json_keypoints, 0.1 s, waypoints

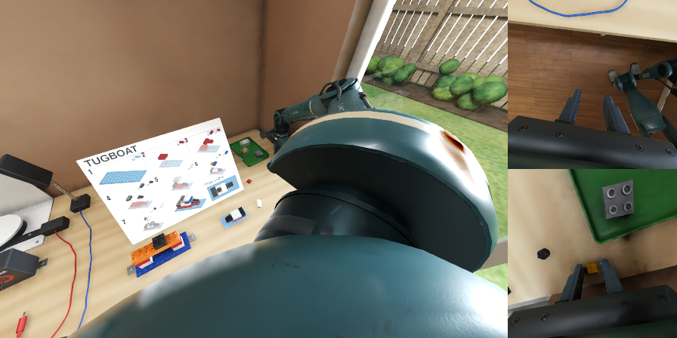R 338 -660 795, -1 0 -100, 89 -46 0, 31. L 295 299 869, 0 -2 -100, -52 -85 2, 38. Base. Head -55 46. Camera 75 -66 1358, 39 -57 -72, -82 -57 0
{"right": {"points": [338.4, -659.8, 915.5, 315.0, -648.5, 795.6, 360.2, -672.1, 795.4]}, "left": {"points": [295.5, 300.5, 988.5, 280.0, 274.1, 869.0, 310.0, 323.3, 868.1]}, "base": [0.0, 0.0, 0.000], "head": [-0.966, 0.808]}

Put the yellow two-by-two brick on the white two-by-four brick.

{"right": {"points": [339.2, -659.0, 916.6, 314.9, -648.5, 796.9, 360.3, -671.5, 796.5]}, "left": {"points": [295.6, 299.5, 988.3, 279.2, 273.2, 868.8, 309.7, 323.3, 867.9]}, "base": [0.0, -0.3, 0.001], "head": [-0.955, 0.813]}
